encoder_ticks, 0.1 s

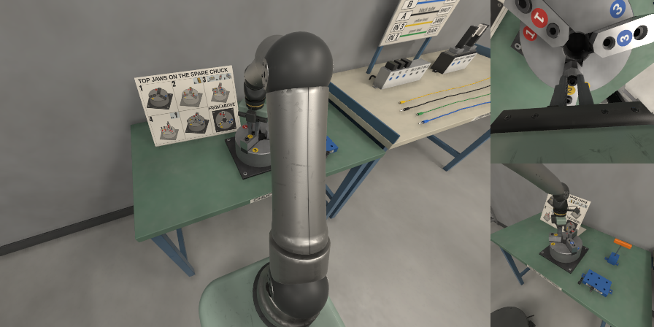R joints 13 29 0 95 0 57 29, 562 -125 954, 0 0 -100, -68 -73 0, 15. Torso joints 480. Camera 4 123 1487, 60 -23 -77, -36 -93 0
2200,2376,2044,3126,2052,2691,2382,15,480

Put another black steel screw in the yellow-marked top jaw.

2200,2376,2044,3126,2052,2691,2382,31,480
